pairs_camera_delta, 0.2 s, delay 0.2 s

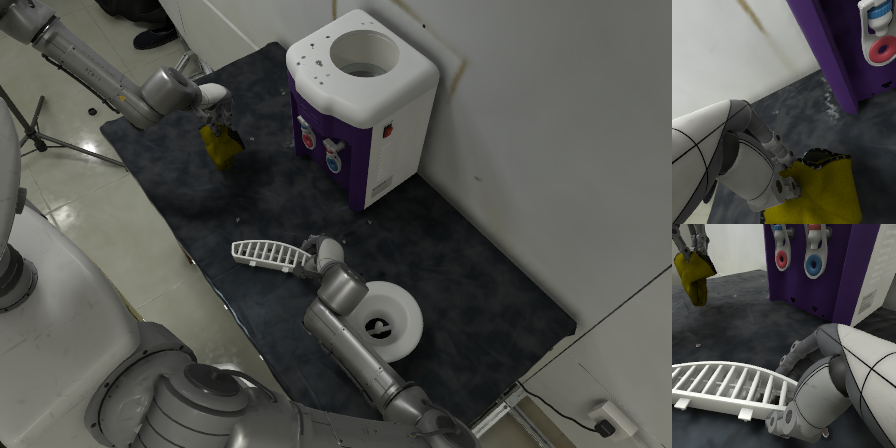R -76 85 1188, -55 27 79, 31 -81 50, 40, tips 14 21 134, 25 79 136, 6 76 135, -11 71 131. L -276 -242 1260, -2 51 86, -52 73 -44, 11, tips 15 -28 135, 26 -54 136, 10 -57 138, -11 -52 131. Base. Camera 1088, 1 -52 -85

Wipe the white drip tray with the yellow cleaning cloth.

R: position x=+0 y=+0 z=+0 grip=-15 thumb thumb_x=+1 thumb_y=+19 thumb_z=-4 index index_x=-1 index_y=-11 index_z=-2 middle middle_x=+1 middle_y=-5 middle_z=-2 ring ring_x=+0 ring_y=-3 ring_z=-1 | L: position x=+2 y=+82 z=-50 rotation rx=-1.0 ry=+13.6 rz=+22.4 grip=-11 thumb thumb_x=+6 thumb_y=-42 thumb_z=-17 index index_x=-7 index_y=+21 index_z=-11 middle middle_x=-4 middle_y=+15 middle_z=-8 ring ring_x=+0 ring_y=+1 ring_z=+0 | base forward=+0 left=+0 turn_left=+0.0
